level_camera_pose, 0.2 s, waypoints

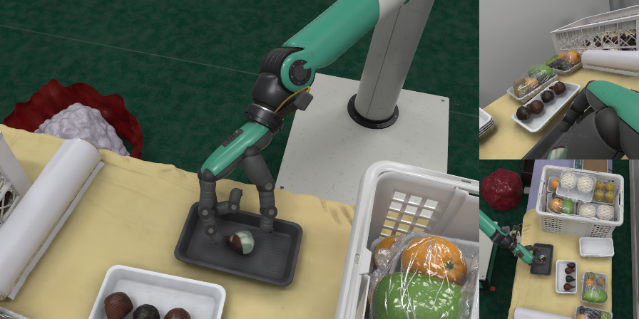R 1 696 385, 17 68 -72, -97 0 -24, 39, tips 22 17 154, 21 98 155, 9 54 93. Camera 750, 0 80 60, 100 0 0
R500674346517568428403500476039t500500500i500500500m500500500

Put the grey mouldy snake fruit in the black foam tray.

R499664351518567428403500476043t500497500i500503500m500501499
